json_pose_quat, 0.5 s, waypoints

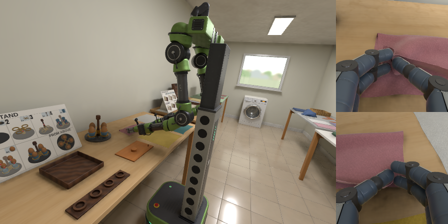R 433 -90 848, 86 -10 -50, -11 -99 0, 0, tips 0 -6 143, 12 7 145, -12 9 145. L 485 125 851, 91 -10 -41, -10 -99 2, 0, tips 0 9 144, 12 -7 146, -12 -9 146. Base. Camera -323 1123 1381, 41 -87 -26, -89 -45 11
{"right": {"position": [0.433, -0.090, 0.848], "rotation": [0.029, 0.865, -0.047, 0.499], "gripper": 0.000, "thumb": [0.000, -0.006, 0.143], "index": [0.012, 0.007, 0.145], "middle": [-0.012, 0.009, 0.145]}, "left": {"position": [0.485, 0.125, 0.851], "rotation": [0.034, 0.838, -0.038, 0.544], "gripper": 0.000, "thumb": [0.000, 0.009, 0.144], "index": [0.012, -0.007, 0.146], "middle": [-0.012, -0.009, 0.146]}, "base": [0.000, 0.000, 0.000]}

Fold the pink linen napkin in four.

{"right": {"position": [0.423, -0.090, 0.851], "rotation": [0.029, 0.864, -0.047, 0.500], "gripper": 0.028, "thumb": [0.000, -0.023, 0.146], "index": [0.012, 0.022, 0.147], "middle": [-0.012, 0.022, 0.146]}, "left": {"position": [0.475, 0.125, 0.852], "gripper": 0.028, "thumb": [0.000, 0.023, 0.145], "index": [0.012, -0.022, 0.146], "middle": [-0.012, -0.023, 0.146]}}
